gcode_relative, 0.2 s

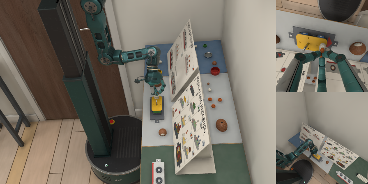R 339 -109 90, 12 -4 -99, 33 94 0, 5, tips 0 -12 152, 8 4 153, -10 6 152. Base. Camera 450 -1311 1417, -12 67 -73, 99 5 -12

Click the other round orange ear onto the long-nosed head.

G91 G1 X-0.9 Y0.2 Z-2.3 A0.0 B0.0 C0.0 S5.7
M100 (thumb) 0.0 -7.2 3.0
M100 (index) 9.2 4.1 4.2
M100 (middle) -8.1 6.1 4.1
